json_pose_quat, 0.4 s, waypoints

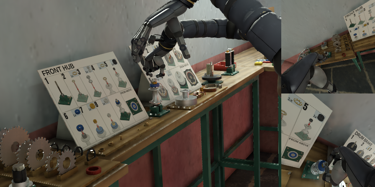R 563 -349 999, 0 0 -100, 77 -64 0, 12, tips 17 28 107, 18 65 108, 6 44 64, -10 42 58, -22 41 52. L 465 353 1190, 0 0 -100, -100 0 0, 96, tips 15 12 123, 21 -106 124, 4 -106 125, -13 -107 122, -28 -104 102. Base. Camera 362 1483 1353, 14 -97 -22, -99 -13 -7
{"right": {"position": [0.563, -0.349, 0.999], "rotation": [0.002, 0.905, 0.425, 0.000], "gripper": 0.012, "thumb": [0.017, 0.028, 0.107], "index": [0.018, 0.065, 0.108], "middle": [0.006, 0.044, 0.064], "ring": [-0.010, 0.042, 0.058], "little": [-0.022, 0.041, 0.052]}, "left": {"position": [0.465, 0.353, 1.190], "rotation": [0.000, 0.707, -0.707, 0.000], "gripper": 0.096, "thumb": [0.015, 0.012, 0.123], "index": [0.021, -0.106, 0.124], "middle": [0.004, -0.106, 0.125], "ring": [-0.013, -0.107, 0.122], "little": [-0.028, -0.104, 0.102]}, "base": [0.000, 0.000, 0.000]}

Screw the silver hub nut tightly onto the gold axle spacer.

{"right": {"position": [0.562, -0.349, 1.010], "rotation": [0.003, 0.902, 0.431, 0.000], "gripper": 0.013, "thumb": [0.017, 0.027, 0.107], "index": [0.017, 0.067, 0.108], "middle": [0.006, 0.043, 0.073], "ring": [-0.010, 0.039, 0.062], "little": [-0.022, 0.040, 0.058]}, "left": {"position": [0.464, 0.354, 1.190]}, "base": [0.000, 0.000, 0.001]}
